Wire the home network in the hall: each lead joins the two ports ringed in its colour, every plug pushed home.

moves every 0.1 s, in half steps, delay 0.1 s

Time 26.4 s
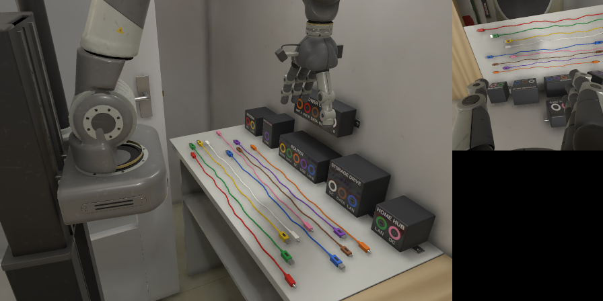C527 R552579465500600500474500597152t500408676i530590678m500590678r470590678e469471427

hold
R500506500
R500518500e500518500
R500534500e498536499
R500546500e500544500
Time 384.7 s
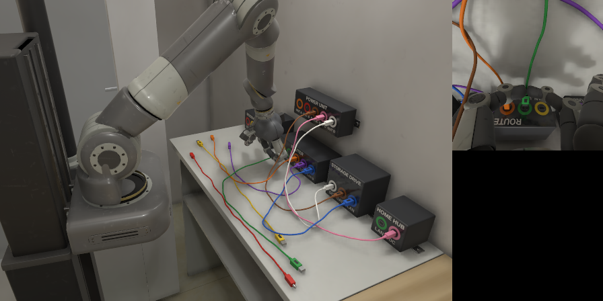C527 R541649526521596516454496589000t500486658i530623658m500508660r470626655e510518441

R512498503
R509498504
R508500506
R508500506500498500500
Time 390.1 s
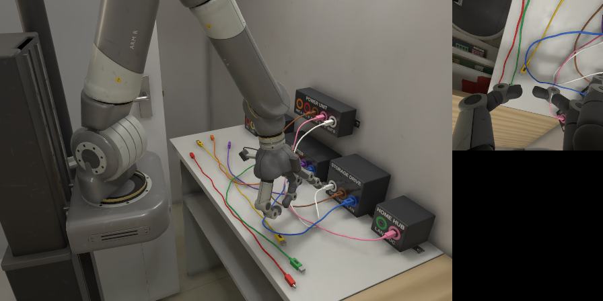C527 R536637430517598488575495565017t500478658i530623658m500519660r470625657e471489413

R517540422499544502500
R516532435498528499500
R511524452498512499500
R506516468
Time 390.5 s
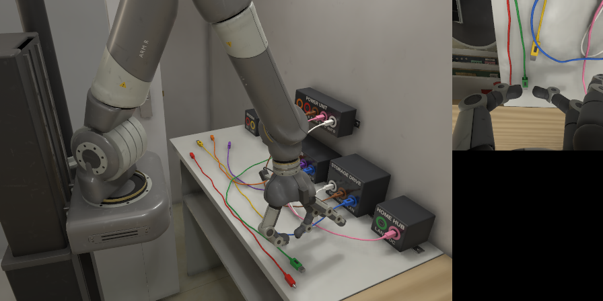C527 R539644415512598485589496546017t500478658i530623658m500519660r470625657e480493409

R505510480498500499500
R504506491
R502502496
hold
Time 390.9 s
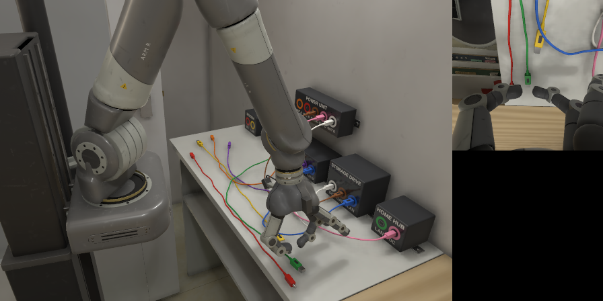C527 R539646412513598484589496546017t500478658i530623658m500519660r470625657e481494408

hold
hold
R496518509500502500500
R494536517501504498500e532516506
R494546519
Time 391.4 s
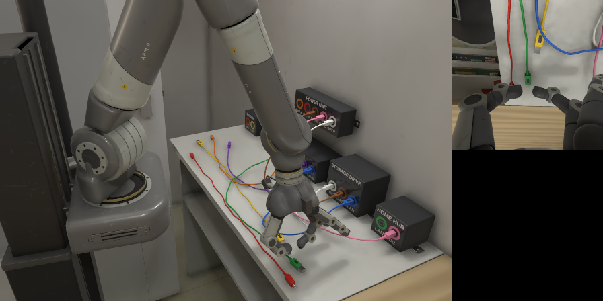C527 R539649413512598484589496545017t500478658i530623658m500519660r470625657e485496409

R493544516
R495532511
R498522505
hold
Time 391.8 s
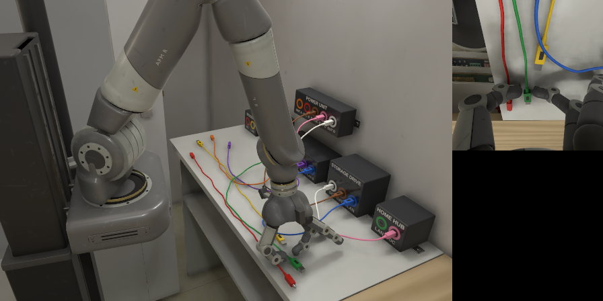C527 R538657416513598484590495544017t500478658i530623658m500519660r470625657e492499412

R500502500
R500502500
hold
Rt500503501i500502498m500496500
Rt500504501
Rm500495500
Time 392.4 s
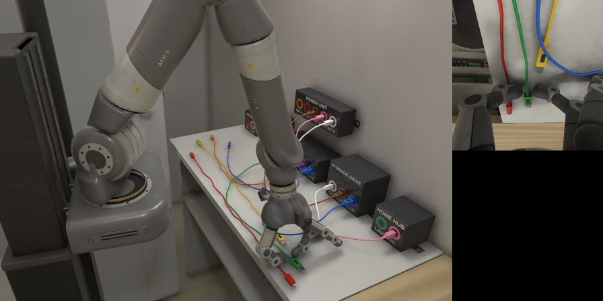C527 R537658416513598484590495544014t500480657i530623659m500517660r470625657e492499412

Rt500504500i500502498m500495500
Rm500495500
Rt500503500m500495500
Rt500503500m500495500
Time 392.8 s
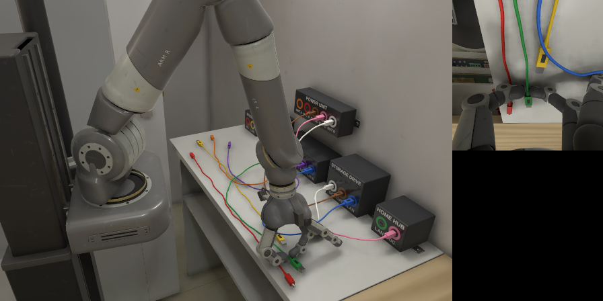C527 R537658416513598484590495544004t500484657i530622660m500511660r470625657e492499412

Rt500503501m500495500
Rt500504501m500499500
Rm500501500
Rt500502499i500502498m500494497r500498502
